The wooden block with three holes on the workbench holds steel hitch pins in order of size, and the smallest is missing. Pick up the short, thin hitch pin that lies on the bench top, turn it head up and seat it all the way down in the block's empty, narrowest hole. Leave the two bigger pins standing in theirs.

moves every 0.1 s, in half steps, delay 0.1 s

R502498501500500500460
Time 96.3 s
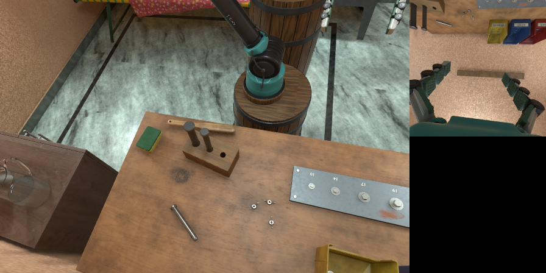C562 R568602361467540415589485458116

R494502498502508492460
R482510490504518482460
R470516482504532470500
R459522476505544459460
R449526469505552453460
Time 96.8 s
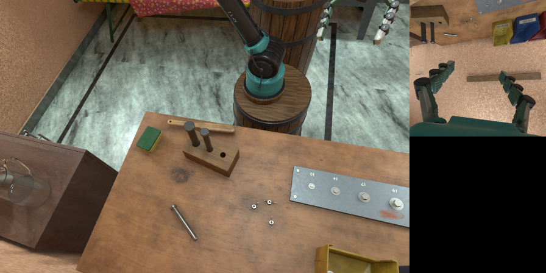C562 R562606357458551425572469439090

R441530462502560450460
R438530459499564451464
R437530456499564453500
R435530454496566454500
R431530452493568456500
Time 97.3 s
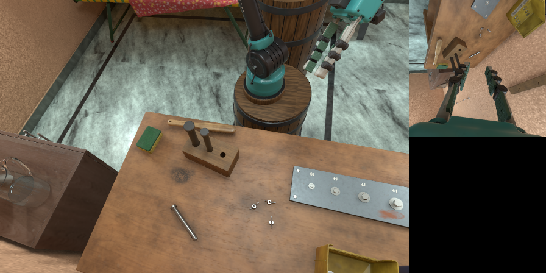C562 R544615345450573453507449414040

R428530449493570458500
R428530449492570460500
R428530451492572461500
R426530450491572463500
R426532450492572466500
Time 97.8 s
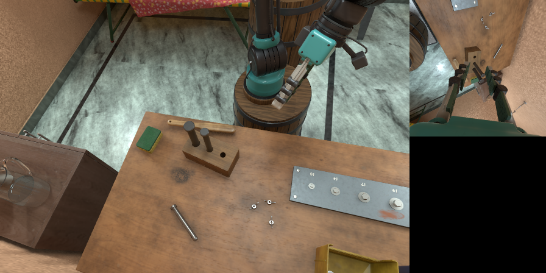C562 R525623331459589479435455438040

R425532452492574468500
R425532452492576468500
R425532454491576470500
R425532454492574472500
R424532456494576473500
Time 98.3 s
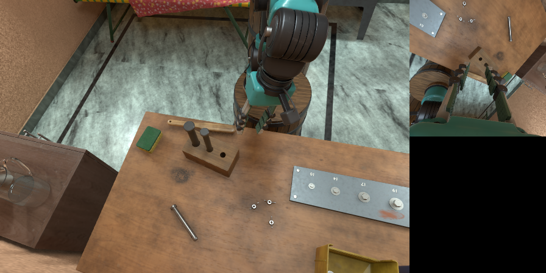C562 R504633318479598495402479502040

R425532459494576473500
R425532461494576473500
R426534461494578473500
R428534462496578473500
R430534464497578472500
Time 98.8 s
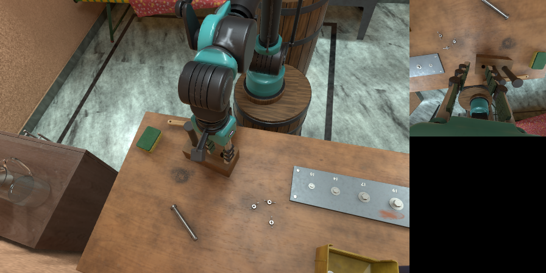C562 R483643306504600497428505569040

R429536466497578472500
R430536471497578472500
R433536472499580470500
R435536472500580468500
R437538473498580468500
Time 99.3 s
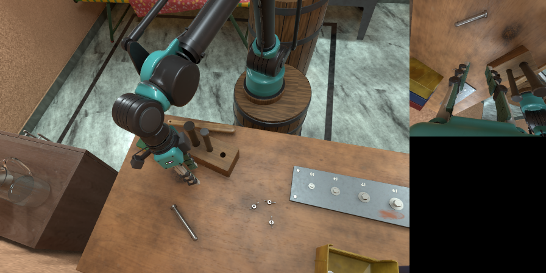C562 R464654298526595484498517598040

R439540476499580466500
R440542476499578464500
R442546477499574466500
R444554477498568468500
R450560479499556472500
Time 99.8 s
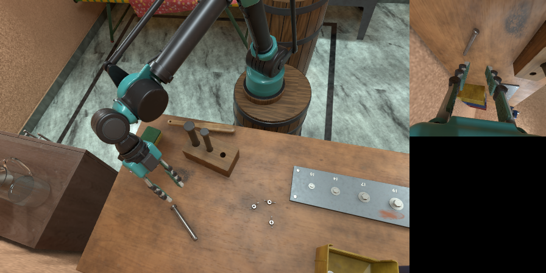C562 R447667291536584460567506574040

R462562481498536480500
R478556484499518491500
R491546489
R502530494
R503510497
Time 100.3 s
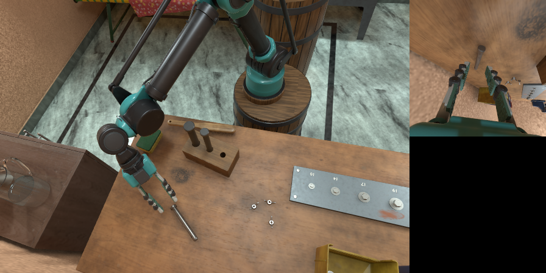C562 R441682287537580452579500561040

hold
hold
hold
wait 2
R506494502
hold
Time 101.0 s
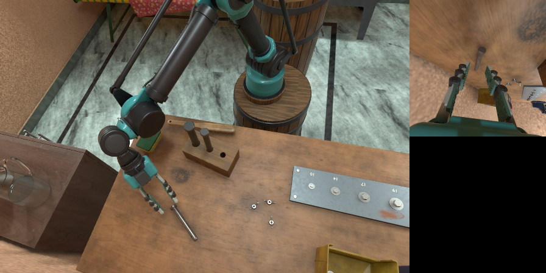C562 R441682287536580453579500561040

hold
R504500499
R511520493
R517542487
R521548482
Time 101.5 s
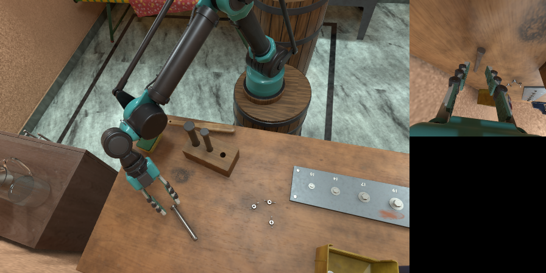C562 R443687285536580453579500561040

R522544478
R517534480
R512522489500500500500
R508508496
hold
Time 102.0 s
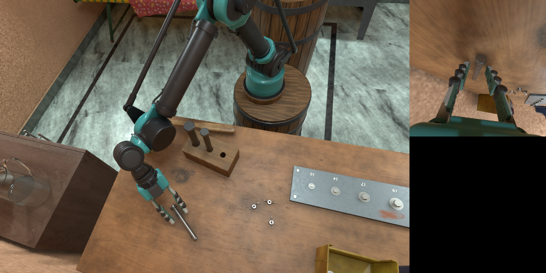C562 R446695281537580453579500561040

R502496501
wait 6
R502496501500500500460
hold
hold
R501498503
hold
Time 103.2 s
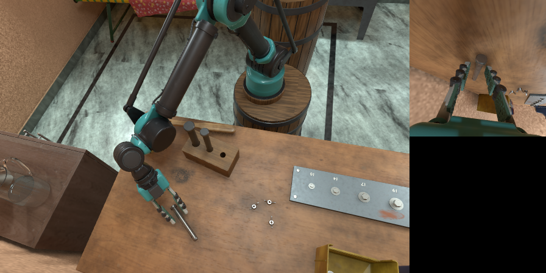C562 R446695281537580453579500561027

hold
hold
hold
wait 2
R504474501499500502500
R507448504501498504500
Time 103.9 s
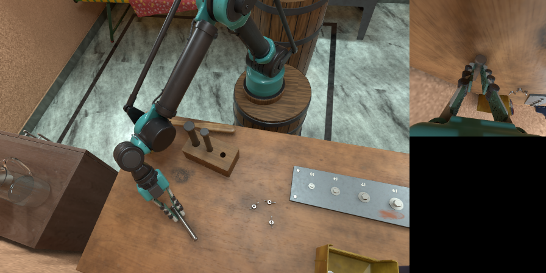C562 R446695281537580453579500561016

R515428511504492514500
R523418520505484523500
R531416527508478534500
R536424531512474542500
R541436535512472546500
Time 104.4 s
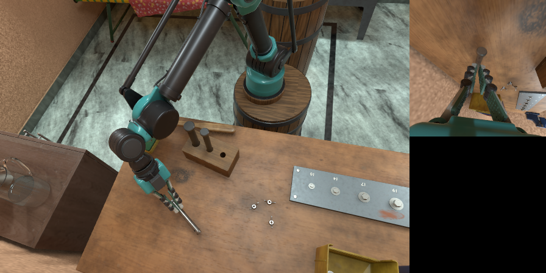C562 R452676285524589462569511571000

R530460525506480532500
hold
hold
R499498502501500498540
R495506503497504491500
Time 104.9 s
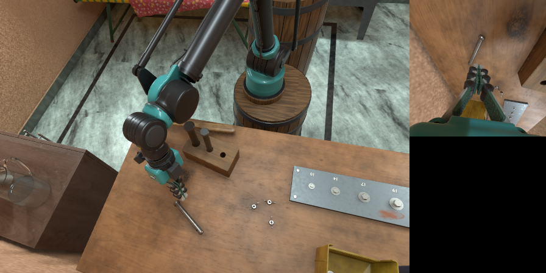C562 R456669289512594468557520580000

R485516501494510479500
R472528503494514468500
R461536504492516461500
R459536503492514461500
R465532503494512468500
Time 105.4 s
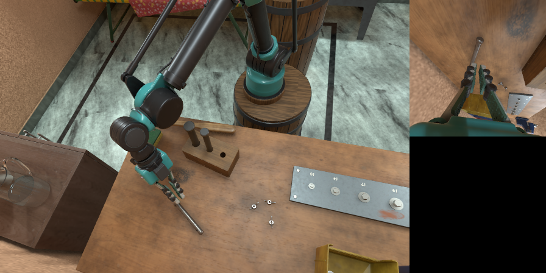C562 R449676290531586460569508572020

R479530501496508480500
R490528499497504491500
R499516497499502496500
R502502501
hold
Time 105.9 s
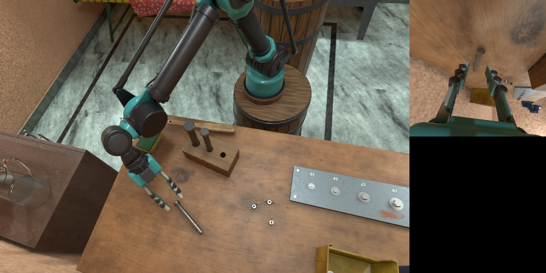C562 R444684289541580456574500568040

hold
R502496501
hold
R508508494
R516526484
R522538478
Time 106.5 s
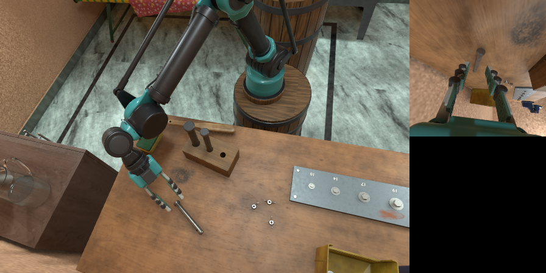C562 R446687288541580456573500568040

R525540476
R523536480
R517526487
R509512492
R505502497
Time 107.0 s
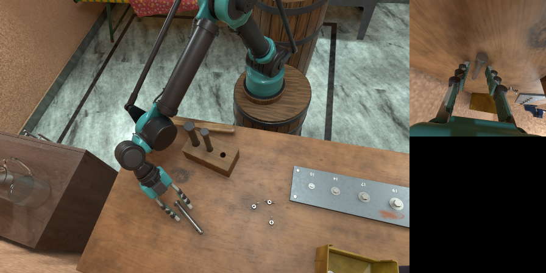C562 R450695283541580456573500568040

hold
hold
hold
R502496501499500502460
hold
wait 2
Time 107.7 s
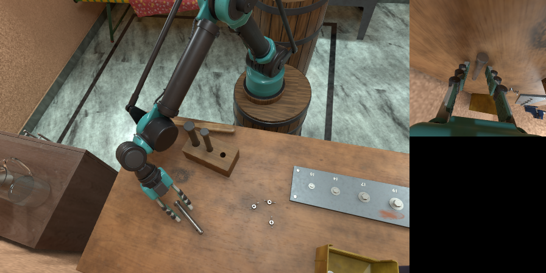C562 R450695283540580456573500568040

hold
hold
hold
hold
hold
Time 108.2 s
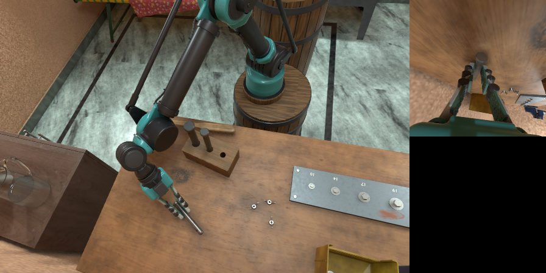C562 R450695283540580456573500568016

R501498503
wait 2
R503476503
R507452504503498505500
R516430509504492514500
R524418516505486523500
R532418525506480533500
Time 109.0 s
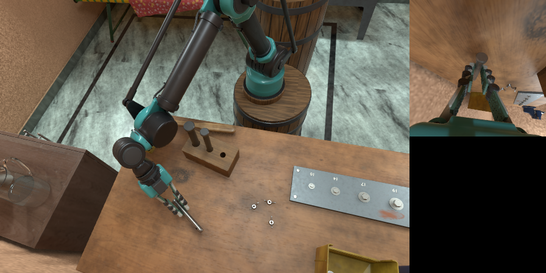C562 R452685284536584460570504571016

R539426530508476540500
R544436533510474545500
R545442536510472547500
R546448538510472545500
R548452541510472545500
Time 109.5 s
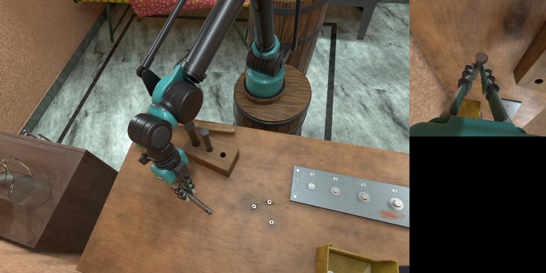C562 R463667293507596474546520586016

R551456544510472545500
R550458546510472545500
R548462545510472545500
R548464547512472548500
R545468548512472548500
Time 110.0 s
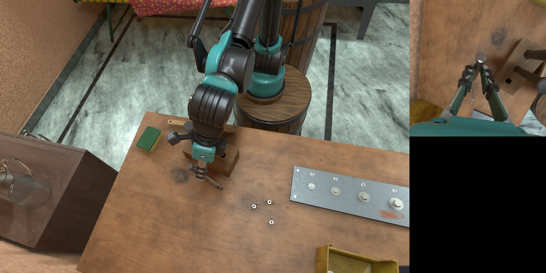C562 R475657305470593481511524597016

R543470548512472546500
R539474547512472546500
R535478547510472545500
R531484546511474544500
R527490547510476539500
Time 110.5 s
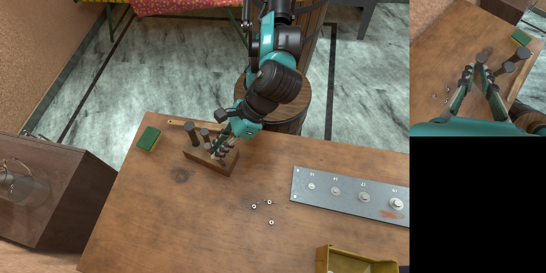C562 R486650317437574477477510597016

R522504543508482528500
R515518539503490518500
R507524523501496509500
R503522509
R501512503
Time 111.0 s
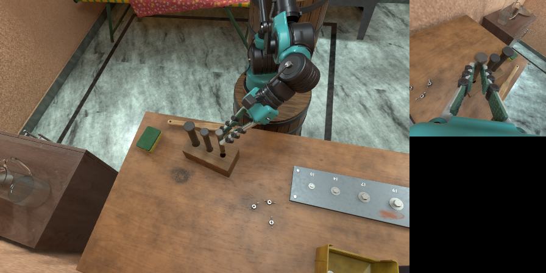C562 R490654326426561472464500593016

hold
hold
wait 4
R500498500
hold
hold
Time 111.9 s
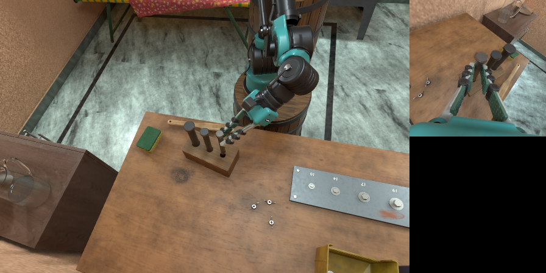C562 R490656326426562472465500594016

hold
R501500503
R501504503
R501506503
R501508503
R501508503
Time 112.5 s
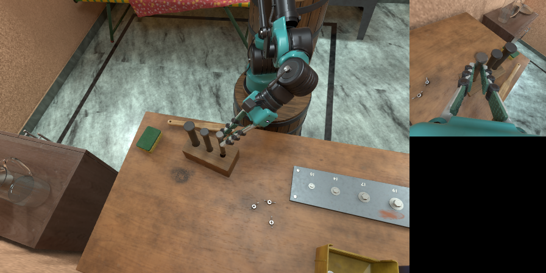C562 R490657326426562472465500594016

R499506502
R498504499
R498504499
R500504500
R500504500
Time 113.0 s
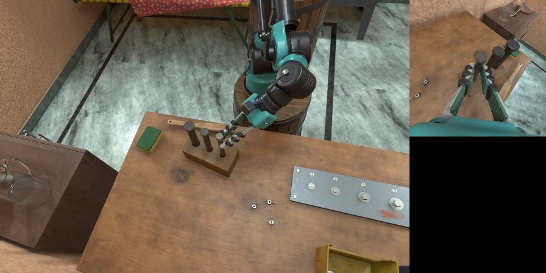C562 R490660326426562472465500594016

R500506500
hold
hold
hold
R501514503
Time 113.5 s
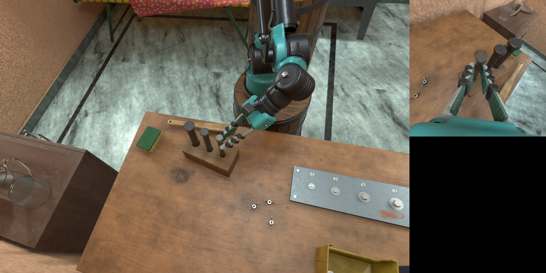C562 R490661326426562472465500594016

R501530503
R502540501
R502542501
R502536501
R501528503
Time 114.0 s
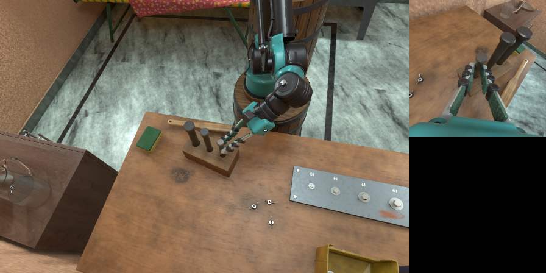C562 R490671326426562472465500594016

R501518503
R501508503
hold
hold
R500498500500500500500
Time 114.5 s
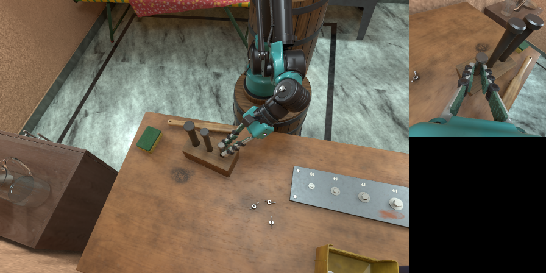C562 R490674326426561472465500594016

hold
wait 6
R500498500500500500511
hold
hold
R501498503
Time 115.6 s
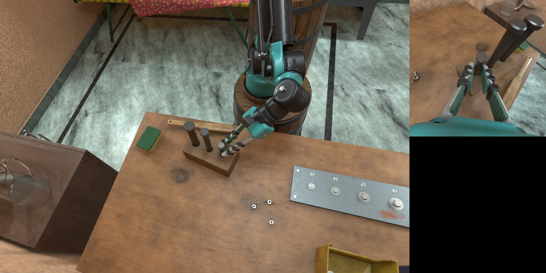C562 R490674326426562473465500594026

hold
hold
R504494501
R516480508
R532464513500500500521
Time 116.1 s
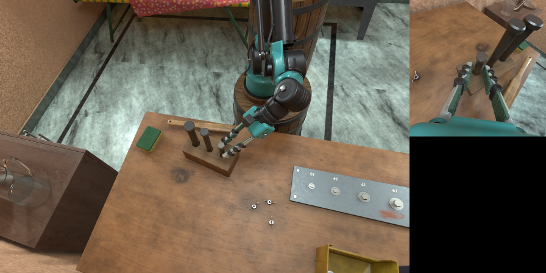C562 R491673327426562472465500594027

R547446517
R558430521
R561424524
R560428524
R548440520
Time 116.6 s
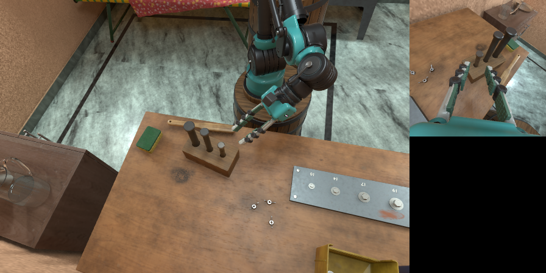C562 R506655333426562473465500594048

R534456513
R516478508
R506494502
hold
hold
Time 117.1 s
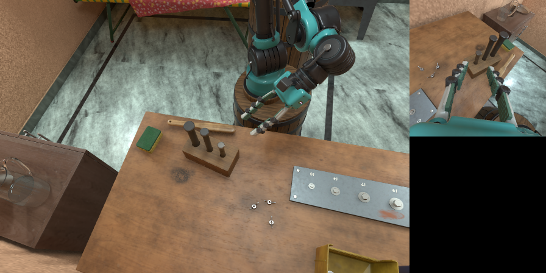C562 R511650334426562472465500594048

hold
hold
hold
hold
hold
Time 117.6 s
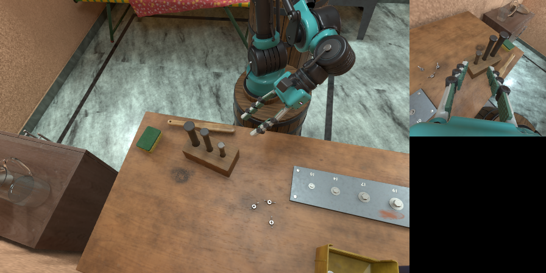C562 R511650334426562472465499594048

hold
hold
hold
hold
hold
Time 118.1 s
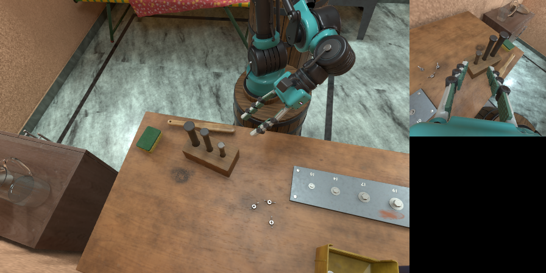C562 R511650334426562472465499594048

done
